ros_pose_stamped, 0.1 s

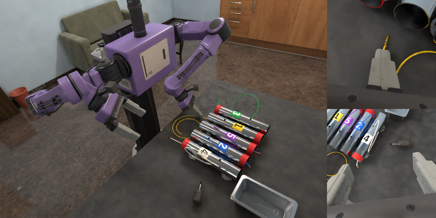R 411 -393 308, 58 40 -71, 57 -82 0, 94. L 376 -1 20, 59 20 -79, 32 -95 0, 0. Base. Camera 801 -639 737, -55 52 -65, 76 64 -13
right_pose: {position: {x: 0.4108, y: -0.3933, z: 0.3080}, orientation: {x: -0.880, y: -0.278, z: -0.367, w: 0.114}}
right_gripper: {position: 0.0940}
left_pose: {position: {x: 0.3758, y: -0.0006, z: 0.0199}, orientation: {x: -0.933, y: -0.152, z: -0.323, w: 0.053}}
left_gripper: {position: 0.0000}
base: {forward: 0.0000, left: 0.0000, turn_left: 0.000}

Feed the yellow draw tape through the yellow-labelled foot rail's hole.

right_pose: {position: {x: 0.4108, y: -0.3930, z: 0.3084}, orientation: {x: -0.880, y: -0.278, z: -0.367, w: 0.113}}
left_pose: {position: {x: 0.3760, y: -0.0007, z: 0.0578}, orientation: {x: -0.934, y: -0.152, z: -0.319, w: 0.052}}
